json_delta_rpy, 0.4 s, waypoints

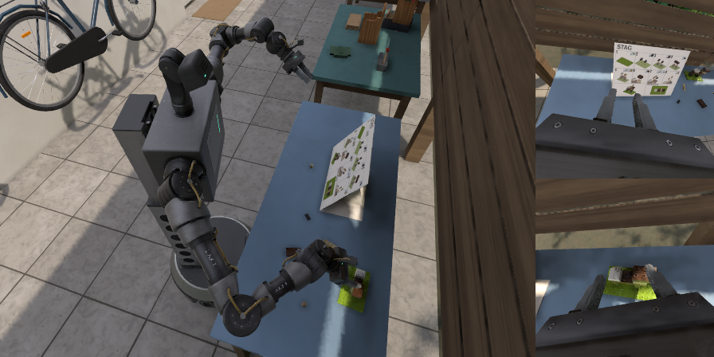R 636 -372 146, 74 -3 -67, -4 -100 0, 71. L 493 433 390, 72 -38 -57, -47 -88 0, 30. Base. Camera 343 -764 1170, -2 62 -79, 100 3 0

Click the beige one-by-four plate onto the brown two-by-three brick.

{"right": {"position": {"x": -20.5, "y": 54.9, "z": -15.9}, "rotation": {"roll": 0.0, "pitch": -0.5, "yaw": 18.0}, "grip": 0.71}, "left": {"position": {"x": 0.1, "y": 0.2, "z": -0.2}}}
